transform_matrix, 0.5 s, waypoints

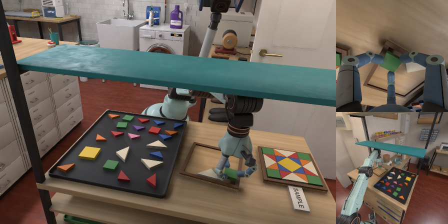R 526 -401 32, 1 0 -100, -92 -40 -1, 40, tips 0 -28 132, 25 12 133, -26 12 132. Base. Camera 776 -973 547, -59 66 -47, 73 69 4
matrix: 0.402 -0.916 0.011 0.526 -0.916 -0.402 -0.001 -0.401 0.005 -0.009 -1.000 0.032; gripper: 0.040; thumb: 0.000 -0.028 0.132; index: 0.025 0.012 0.133; middle: -0.026 0.012 0.132
base: 0.000 0.000 0.000

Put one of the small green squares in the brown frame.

matrix: 0.393 -0.918 0.044 0.525 -0.919 -0.393 0.014 -0.402 0.004 -0.046 -0.999 0.032; gripper: 0.025; thumb: 0.000 -0.026 0.132; index: 0.016 0.010 0.129; middle: -0.017 0.010 0.129
